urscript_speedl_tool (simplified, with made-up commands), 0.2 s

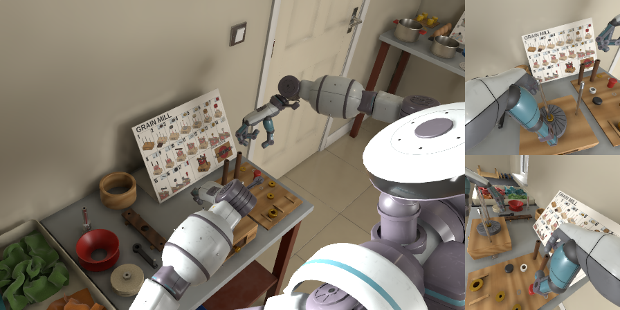R 193 1048 1283, 2 94 -33, -100 0 -6, 31, tips 24 22 139, 25 92 135, 9 54 93. L 67 1061 971, 19 94 27, 78 1 -62, 113, tips 21 9 153, 30 -125 155, 5 -125 155. Base. Camera 1992, 7 65 76, 99 -11 0

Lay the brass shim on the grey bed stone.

right: speedl(in_tool([-0.127, 0.032, 0.046, 0.11, 0.03, -0.25]), a=5)
right: rq_move(201)
right: set_thumb([-0.001, 0.004, 0.003])
right: set_index([-0.002, -0.006, -0.003])
right: set_middle([0.000, 0.000, 0.000])
left: speedl(in_tool([-0.080, -0.058, -0.130, -0.23, -0.02, 0.68]), a=5)
left: rq_move(13)
left: set_thumb([0.000, 0.000, 0.000])
left: set_index([0.000, 0.000, 0.000])
left: set_middle([0.000, 0.000, 0.000])
set_base([0.000, 0.000, 0.00])
